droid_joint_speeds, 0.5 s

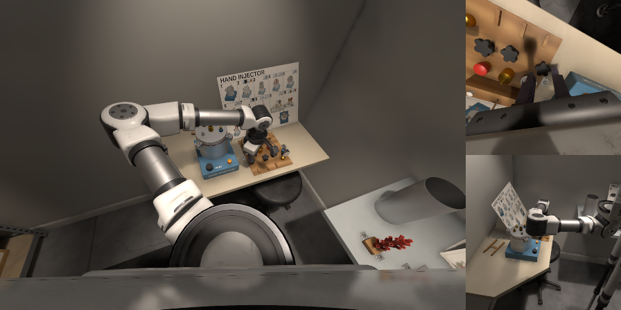R joints -47 97 101 124 90 77 -132, 628 -95 58, 0 0 -100, -82 57 0, 30. Torso joints 646. Base. Head -1 55. Camera 242 -1 623, 57 -1 -82, -2 -100 0

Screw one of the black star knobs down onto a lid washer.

[0.01, -0.03, 0.05, -0.01, 0.05, -0.02, 0.00, 0.62, 0.000, 0.000, 0.000, 0.000, 0.00, 0.00]
